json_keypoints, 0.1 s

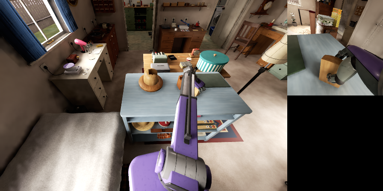R 599 -510 84, 14 -40 -91, -89 -45 7, 49, tips 15 15 122, 21 78 123, 4 79 123, -12 76 120, -28 82 106. Base. Head -12 49. Camera 30 148 755, 65 -13 -75, -20 -98 0
{"arm": {"points": [582.8, -461.7, 192.2, 629.8, -494.4, 81.3, 568.5, -525.3, 85.7], "thumb": [15.2, 14.8, 122.2], "index": [21.2, 77.8, 123.1], "middle": [4.4, 79.2, 122.9], "ring": [-12.3, 76.0, 119.7], "little": [-27.6, 82.3, 106.1]}, "base": [0.0, 0.0, 0.000], "head": [-0.201, 0.849]}

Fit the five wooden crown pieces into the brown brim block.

{"arm": {"points": [583.0, -461.6, 192.1, 622.2, -498.2, 81.7, 576.5, -521.3, 85.1], "thumb": [16.7, 34.9, 117.7], "index": [20.7, 66.2, 121.6], "middle": [4.3, 72.0, 121.4], "ring": [-12.2, 73.3, 119.6], "little": [-27.6, 75.9, 107.2]}, "base": [0.2, 0.2, 0.000]}
